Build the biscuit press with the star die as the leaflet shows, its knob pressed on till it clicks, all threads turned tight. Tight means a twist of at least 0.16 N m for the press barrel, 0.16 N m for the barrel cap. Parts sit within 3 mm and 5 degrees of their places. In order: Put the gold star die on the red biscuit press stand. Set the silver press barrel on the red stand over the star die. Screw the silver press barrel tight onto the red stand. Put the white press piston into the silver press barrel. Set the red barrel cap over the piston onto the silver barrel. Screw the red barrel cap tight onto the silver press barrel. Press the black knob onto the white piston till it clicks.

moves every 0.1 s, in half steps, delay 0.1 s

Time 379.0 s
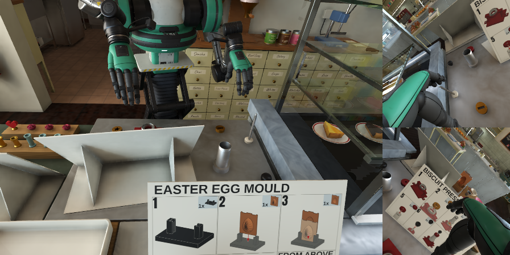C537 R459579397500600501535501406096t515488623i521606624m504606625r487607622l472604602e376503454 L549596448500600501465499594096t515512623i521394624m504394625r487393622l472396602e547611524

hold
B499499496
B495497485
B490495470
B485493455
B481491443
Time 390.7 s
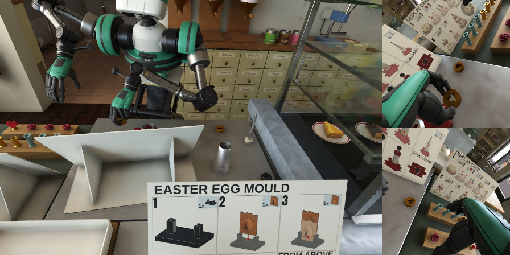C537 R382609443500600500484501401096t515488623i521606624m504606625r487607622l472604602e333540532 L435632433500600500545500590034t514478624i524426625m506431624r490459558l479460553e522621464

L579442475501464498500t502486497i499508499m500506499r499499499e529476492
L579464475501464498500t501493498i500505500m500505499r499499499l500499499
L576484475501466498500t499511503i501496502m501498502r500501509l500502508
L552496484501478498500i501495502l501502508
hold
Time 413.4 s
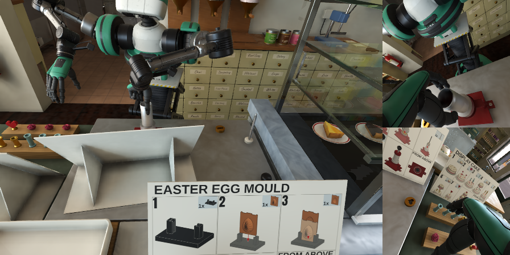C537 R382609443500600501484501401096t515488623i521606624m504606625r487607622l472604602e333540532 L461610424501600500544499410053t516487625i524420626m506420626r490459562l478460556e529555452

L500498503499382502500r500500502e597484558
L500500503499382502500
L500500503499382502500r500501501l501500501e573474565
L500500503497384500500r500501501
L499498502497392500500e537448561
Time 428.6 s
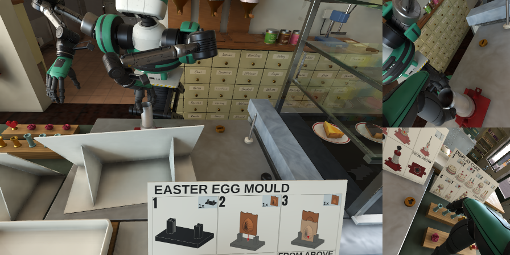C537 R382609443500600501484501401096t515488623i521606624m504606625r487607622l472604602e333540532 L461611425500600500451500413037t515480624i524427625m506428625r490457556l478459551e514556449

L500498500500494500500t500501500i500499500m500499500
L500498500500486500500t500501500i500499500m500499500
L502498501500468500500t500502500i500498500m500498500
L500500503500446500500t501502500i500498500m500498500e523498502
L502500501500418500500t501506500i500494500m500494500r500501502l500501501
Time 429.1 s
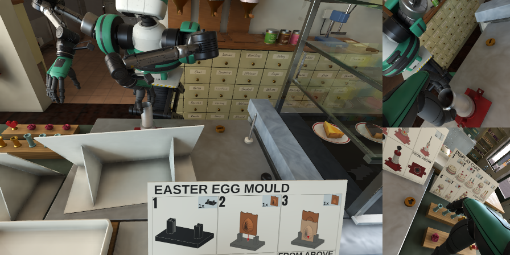C537 R382609443500600500484501401096t515488623i521606624m504606625r487607622l472604602e333540532 L461610425500600500465500406043t514483625i524425625m506425625r490457556l478459551e515556449

L502500501497396500500i500496500m500495500r500503504l500501503e566500512
L502500501499384502500t500503500r500502507l501503504
L500498503499382502500l501501505e596494532
L500500503500382503500
L500500503499382502500r500500502l500500502e596486552
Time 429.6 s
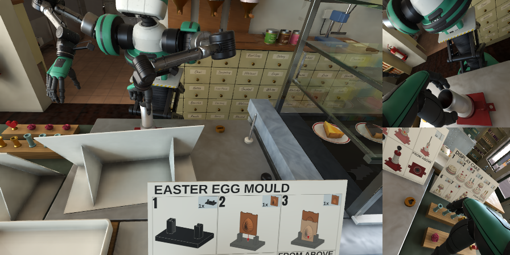C537 R382609443500600501484501401096t515488623i521606624m504606625r487607622l472604602e333540532 L461611425501600499553499415052t515487625i524420625m506420625r490459563l479461556e532556453

L500498503499382502500r500500502l500500502
L500498503499382502500e582478564
L500500503499386502500r500500502l501500502
L499500502499390502500e545458559
L499500502499400502500
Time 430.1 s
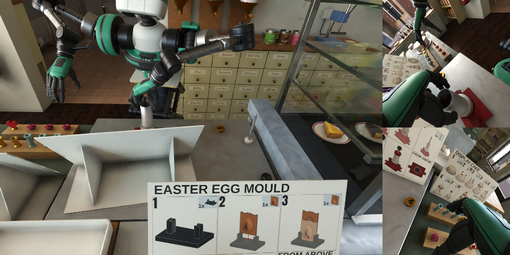C537 R382609443500600500484500401096t515488623i521606624m504606625r487607622l472604602e333540532 L462611425501600500600499498052t515487625i524420625m506420625r490459566l479461559e552552467

L499498502497412500500
L500498503497420500500e497452530
L500500503497422500500e492468517
L500500500497420500500e488488499
L498498499497418498500e486502482
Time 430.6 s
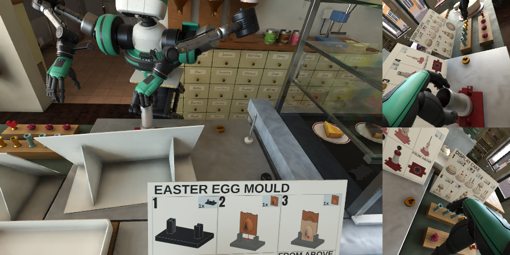C537 R382609443500600500484501401096t515488623i521606624m504606625r487607622l472604602e333540532 L462611425500600501575500566052t515487625i524420625m506420625r490459566l479461559e555541476

L500498500497406498500e473514462
L500500500498392499500e447502450
L498498499497382500500
L498498499498382499500
L499498502498382499500e383462459
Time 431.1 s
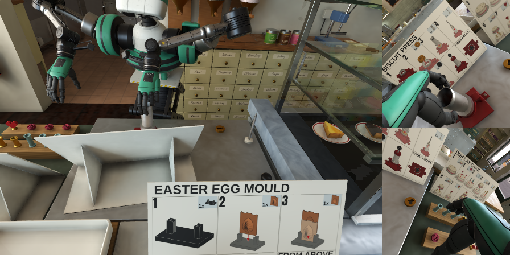C537 R382609443500600500484501401096t515488623i521606624m504606625r487607622l472604602e333540532 L461610425499600500497500600052t515487625i524420625m506420625r490459566l479461559e545540467

L499498502500382497500
L499498502500382497500e386478474
L499500502500384497500e397490480
L500500500500398497500
L499500502501418498500
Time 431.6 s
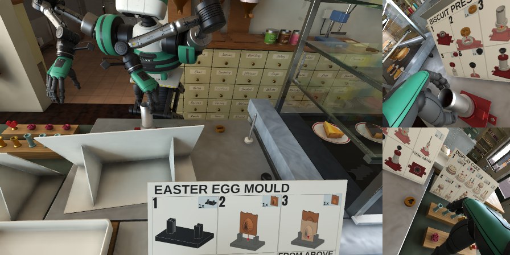C537 R382609443500600501484501401096t515488623i521606624m504606625r487607622l472604602e333540532 L461610425499600499414500551052t515487625i524420625m506420625r490459566l479461559e519534460

L500500503503450500500
hold
hold
hold
hold
Lt500495500i499505500m500505500
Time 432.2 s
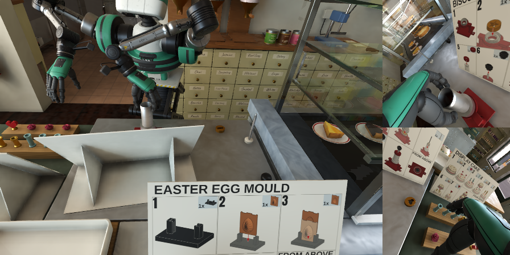C537 R382609443500600500484500401096t515488623i521606624m504606625r487607622l472604602e333540532 L461610425500600500403500524052t515487625i524420625m506420625r490459566l479461559e512536457

L500500500500502500500t500489500i499511500m500511500
L500498500500506500500t500488500i500511500m500511500e499492504
L500498500500512500500t500495499i500502500m500502499r500500499
L499498502500530500500t501488497i499505499m500503498r500500497l500499498
L500500500500552500500t501478494i498510497m500508496l501500497
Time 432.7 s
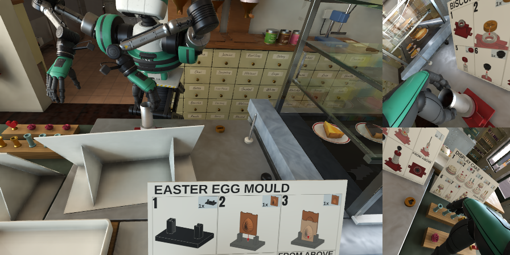C537 R382609443500600500484500401096t515488623i521606624m504606625r487607622l472604602e333540532 L461611425500600500404500529040t515481625i524425626m506426626r490459566l479461559e512535458

L500500500500582500500t501477494i499512497m500510497r500500497e555488517
L503500500500608500500t501475493i499516496m500513496r500500497l501500498
L502500501502622501500i499515497l500500498e603500530
L500500500502626501500r500500497l500500498
L499500502502626501500l500500498e621532539
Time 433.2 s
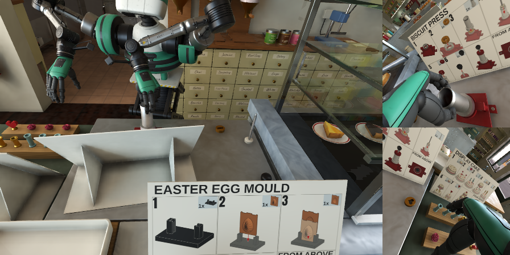C537 R382609443500600500484501401096t515488623i521606624m504606625r487607622l472604602e333540532 L461611425500600500457500590037t515479624i524426625m506427625r490460561l479461555e527534462

L499500502502624501500t503475493r500499497l500499498
L498500503500618500500
L498500503500610500500e582558534
L496500505502604501500r500499498l500499498
L496500505502598501500
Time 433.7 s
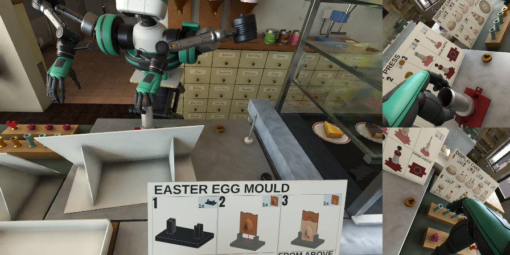C537 R382609443500600501484501401096t515488623i521606624m504606625r487607622l472604602e333540532 L462611424501600499554500584037t514479624i524427625m506427625r490459558l479460553e553545471

L496500505502596501500e522556497
L495500504503596500500t505475493r500499499l500499499e512566481
Re499500502 L495500504504598501500e494576465
L498500503504602501500
L496500505504612501500
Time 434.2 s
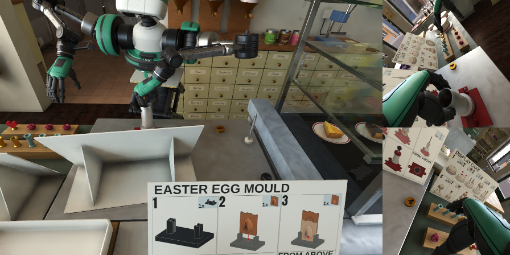C537 R382609443500600500484500401096t515488623i521606624m504606625r487607622l472604602e333540532 L462611424500600499598500518037t514480624i524427625m506428625r490457556l478458551e559560470

L496498505503622500500
L496498505503628500500
L498498503503622500500e406510439
L498498503503606500500
L499496504501588498500i498513497m500510497e424492465
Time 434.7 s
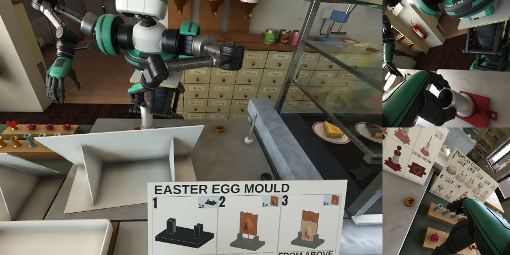C537 R382609443500600501484501401096t515488623i521606624m504606625r487607622l472604602e333540532 L461611424499600499567500426037t517480624i524427625m506429625r490457556l478458551e542567456

L501496506501574498500
L502496504500564497500e444488481
L502498504500558497500t496473492
L503496502500548497500
L502498501500500500500t492474493m501507498
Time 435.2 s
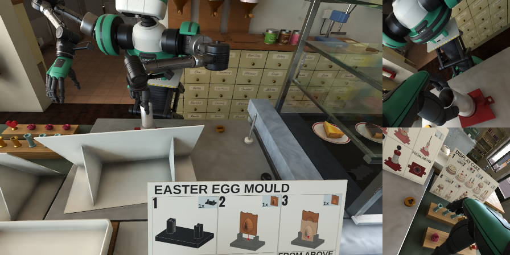C537 R382609443500600501484501401096t515488623i521606624m504606625r487607622l472604602e333540532 L461611424499600499516499401036t523480624i523427625m505430624r490457556l478458551e528566449

hold
Lt488474493
hold
hold
Lt493475493
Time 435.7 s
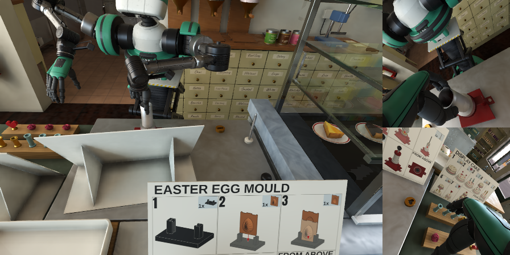C537 R382609443500600500484501401096t515488623i521606624m504606625r487607622l472604602e333540532 L461611424499600499521500402037t521480624i523427625m505429625r490457556l478458551e528566449

Lt495488498i500506499m501504499
Lt500501500i500499500m500500501
L500498503500504500500m500499500
L502496501t499501500i500498500m500498500
L500482500t499501500i500498500m500498499
L500466500t499502500i500496500m500497500e498478503
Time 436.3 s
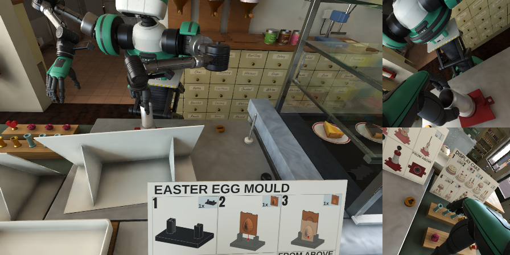C537 R382609443500600500484501401096t515488623i521606624m504606625r487607622l472604602e333540532 L461611424499600499520500402041t521482625i523425625m505427625r490457556l478458551e528566449

L507462500498494499500t497507500i500494500m500492500r500501504l500501501e508478506
L520468500498486499500t496505500i500496500m501493500l501502505
L546472499500468500500t495503500m501495500r500503505l500502504
L570470497500450500500r500501505l501501506
L594470495500434500500r500501505
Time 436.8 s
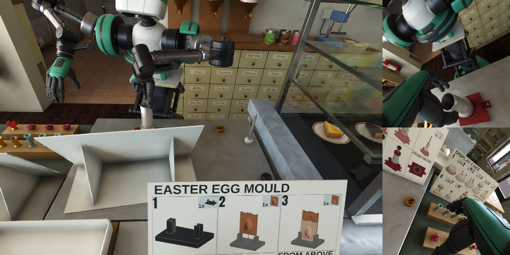C537 R382609443500600501484501401096t515488623i521606624m504606625r487607622l472604602e333540532 L467602424499600499534499406053t517488625i523420625m506419625r490460561l478460555e532563451

L606470495500424500500r500499503l501501504e614496571
L611472496500420500500r500500502l500500502
L611474496500418500500l500500501
L611482496500418500500
L614486496500418500500
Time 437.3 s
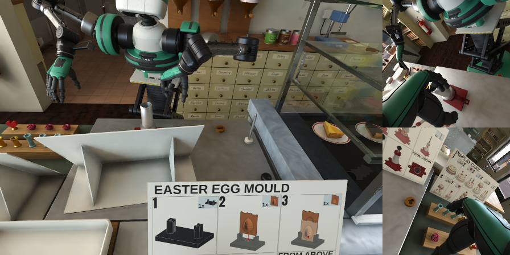C537 R382609443500600501484501401096t515488623i521606624m504606625r487607622l472604602e333539532 L493596423500600498585499447053t516488625i523420625m506419625r490460566l479461559e559563469

L614492498500422500500
L616498500500422500500
L616506502500424500500
L615510504500424500500
L614514506500422500500
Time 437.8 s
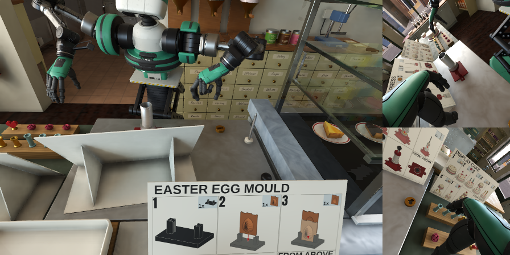C537 R382609443500600500484501401096t515488623i521606624m504606625r487607622l472604602e333540532 L522595423500600499599500513053t516488625i523420625m506419625r490460566l479461559e575570494

L612516507500420500500e520536593
Re497508500 L614520508500420500500e512540587
L611524509500422500500e505538579
L608524509500424500500e501526576
L606528510500426500500e497518568
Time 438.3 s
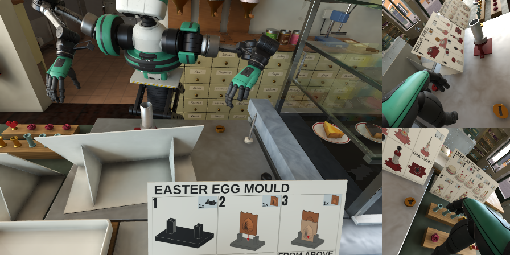C537 R382609443500600500484500401096t515488623i521606624m504606625r487607622l472604602e333541532 L551600425500600500568500573053t516488625i523420625m506419625r490460566l479461559e580579517

L594524508498434499500e496512555
L578524506500444497500e496508542
L558522503500458497500e497508528
L539520502501470498500
L520512500
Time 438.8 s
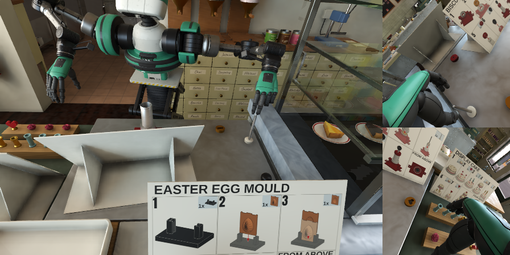C537 R382609443500600500484501401096t515488623i521606624m504606625r487607622l472604602e333540532 L571606427500600500526500597053t516488625i523420625m506419625r490460566l479461559e579582529

L507504500
L500500500498500499500
hold
hold
hold
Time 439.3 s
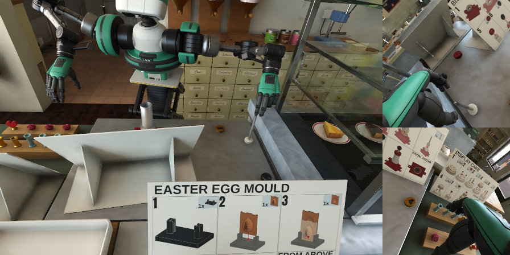C537 R382609443500600500484501401096t515488623i521606624m504606625r487607622l472604602e333541532 L573607427501600499521500598053t516488625i523420625m506419625r490460566l479461559e579583531

Lt499500500i500498500m500501500
Lt499505500i498492501m499510497
Lt499514501i495484501m499529479
Lt500521499i494479499m500535460
Lt500519498i494485498m501525456
Li496491497m501509474
Lm501502490
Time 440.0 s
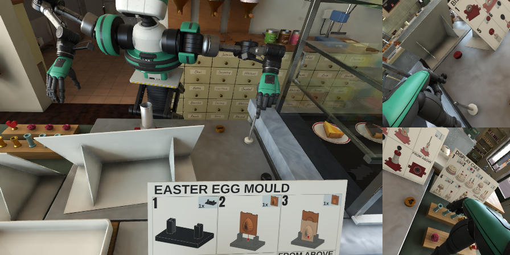C537 R382609443500600500484501401096t515488623i521606624m504606625r487607622l472604602e333541532 L573607427501600499522500598066t515507624i517397625m505455588r490460566l479461559e579583531

Lm500500495
hold
L500504503t500496501i500511502
L501512506502498501500t500490501i500517502
L501524506t500487501i500517501
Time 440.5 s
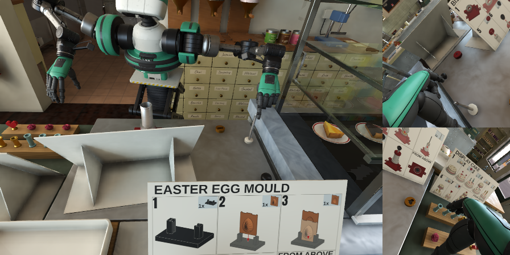C537 R382609443500600500484501401096t515488623i521606624m504606625r487607622l472604602e333541532 L573608427501600499522500598069t515511623i515396624m506457574r490460566l479461559e579583531

L501532506t500487500i500512500
L501534506500498500500t500489500i500512500
L500532503t500488500i500513500
L500526500t500487500i500512500
L500522500t500489500i500512500
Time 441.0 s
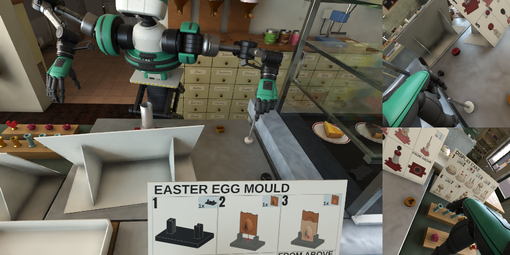C537 R382609443500600500484501401096t515488623i521606624m504606625r487607622l472604602e333541532 L573615428500600500520500598038t515492624i515421625m506457574r490460566l479461559e578583533

L500516500t500490500i500510500
Lt500491500i500505500
Lt500490500i500504500
Lt501497499i501506499
Lt501500500i500502500
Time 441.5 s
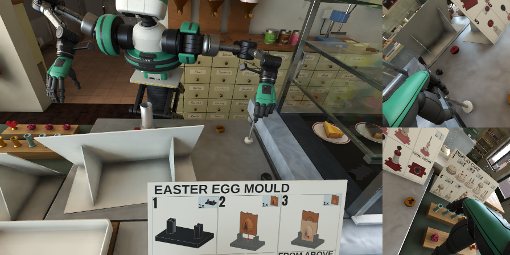C537 R382609443500600500484501401096t515488623i521606624m504606625r487607622l472604602e333541532 L573618428500600500520500598016t515476625i515433625m506457574r490460566l479461559e578583534

Lt500496500i500502500
Lt500497500i500503500
Lt500495500i500504500
Lt500495500i500505500
Li500504500
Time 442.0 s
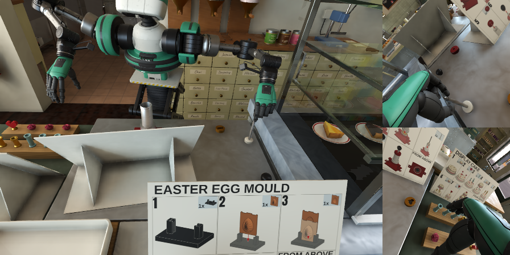C537 R382609443500600500484501401096t515488623i521606624m504606625r487607622l472604602e333541532 L573618428500600500520500598009t515472624i516439625m506457574r490460566l479461559e578583534

Lt499496500i500505500
Lt500496500i501505500
Lt500496500i501505500
Lt500499500i500501500
Lt501494498i501506497m500500499r500500499l500500499
